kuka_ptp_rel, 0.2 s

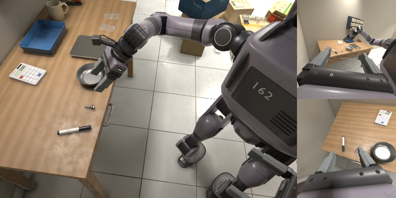R joints 24 69 -7 121 -130 88 47, 470 -439 243, 64 -21 -74, -32 -95 -1, 70. L joints 32 29 -13 129 -87 63 -19, 376 61 361, 19 -98 -7, -98 -19 0, 94. Torso joints 333. Camera 629 10 798, -38 -42 -83, -79 61 5

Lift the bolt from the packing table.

R: PTP_REL {A1 0.69, A2 -3.09, A3 -4.41, A4 -6.29, A5 -4.23, A6 0.79, A7 2.23}
